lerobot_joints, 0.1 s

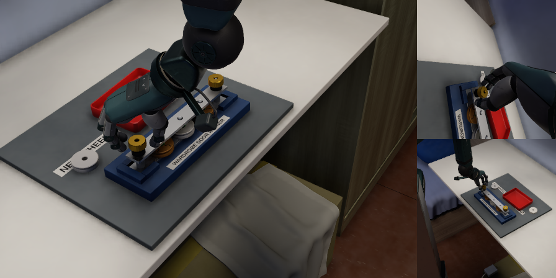R joints 47 71 106 -39 -24, 413 -378 91, -10 -26 -96, 88 -46 4, 34, tips 15 22 125, 24 71 125, 6 71 125. Torso joints 937. Base. Camera 600 249 639, -34 -68 -65, -88 47 -3
{"j1.pos": 47.0, "j2.pos": 71.4, "j3.pos": 105.8, "j4.pos": -39.1, "j5.pos": -24.4, "grip.pos": 35, "thumb_x.pos": 15.2, "thumb_y.pos": 22.2, "thumb_z.pos": 124.6, "index_x.pos": 24.1, "index_y.pos": 71.1, "index_z.pos": 125.2, "middle_x.pos": 5.9, "middle_y.pos": 71.1, "middle_z.pos": 125.3, "t1.pos": 936.6, "forward.pos": 0.0, "left.pos": 0.0, "turn_left.pos": 0.0}

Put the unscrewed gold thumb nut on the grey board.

{"j1.pos": 48.4, "j2.pos": 70.9, "j3.pos": 104.9, "j4.pos": -35.6, "j5.pos": -6.8, "grip.pos": 35, "thumb_x.pos": 15.3, "thumb_y.pos": 23.2, "thumb_z.pos": 124.7, "index_x.pos": 24.0, "index_y.pos": 71.5, "index_z.pos": 125.2, "middle_x.pos": 6.8, "middle_y.pos": 70.9, "middle_z.pos": 125.3, "t1.pos": 936.5, "forward.pos": 0.0, "left.pos": 0.0, "turn_left.pos": 0.0}
